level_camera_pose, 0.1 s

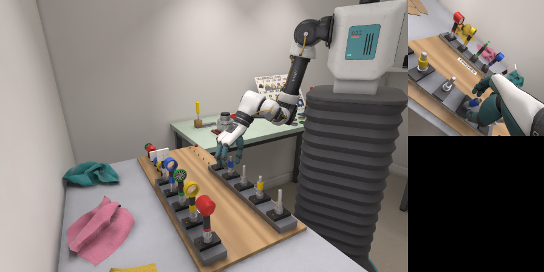R 81 366 743, -1 100 0, -85 -1 -53, 41, tips 15 19 125, 23 74 126, 6 75 126, -10 41 63, -22 40 57. Base. Camera 459, -1 34 94, 100 4 0
R520592436499600500415499447041t500500500i500500500m500500500r500500500l500500500 B500500500

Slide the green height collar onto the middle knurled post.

Rm500501500r500500503l500500502
